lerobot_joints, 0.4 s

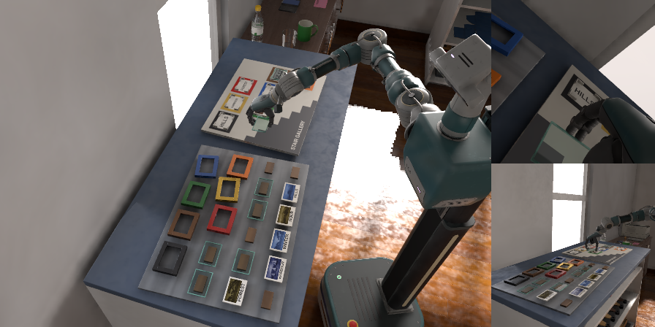R joints 62 90 -76 110 54 -55 57, 472 -454 73, -5 -2 -100, 91 -41 -3, 49, tips 15 12 124, 24 76 125, 6 76 125, -10 42 56, -22 41 51. Torso joints 714. Base. Camera 672 680 1144, -8 -65 -75, -99 11 1
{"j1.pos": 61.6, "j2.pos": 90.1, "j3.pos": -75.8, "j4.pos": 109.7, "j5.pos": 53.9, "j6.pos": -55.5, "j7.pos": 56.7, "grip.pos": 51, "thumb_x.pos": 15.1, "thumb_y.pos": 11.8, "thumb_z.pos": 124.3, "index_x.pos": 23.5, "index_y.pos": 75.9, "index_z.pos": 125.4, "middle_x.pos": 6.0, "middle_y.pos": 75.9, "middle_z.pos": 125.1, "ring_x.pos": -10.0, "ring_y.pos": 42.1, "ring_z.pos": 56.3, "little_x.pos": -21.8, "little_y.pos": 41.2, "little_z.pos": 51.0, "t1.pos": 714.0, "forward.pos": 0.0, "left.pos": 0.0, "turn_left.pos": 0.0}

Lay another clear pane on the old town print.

{"j1.pos": 59.1, "j2.pos": 94.7, "j3.pos": -75.4, "j4.pos": 96.8, "j5.pos": 66.0, "j6.pos": -45.7, "j7.pos": 39.2, "grip.pos": 36, "thumb_x.pos": 16.0, "thumb_y.pos": 27.3, "thumb_z.pos": 122.4, "index_x.pos": 22.8, "index_y.pos": 67.9, "index_z.pos": 124.3, "middle_x.pos": 5.8, "middle_y.pos": 69.0, "middle_z.pos": 123.2, "ring_x.pos": -10.5, "ring_y.pos": 41.5, "ring_z.pos": 56.9, "little_x.pos": -21.0, "little_y.pos": 40.4, "little_z.pos": 51.5, "t1.pos": 714.0, "forward.pos": -0.1, "left.pos": -0.1, "turn_left.pos": 0.0}
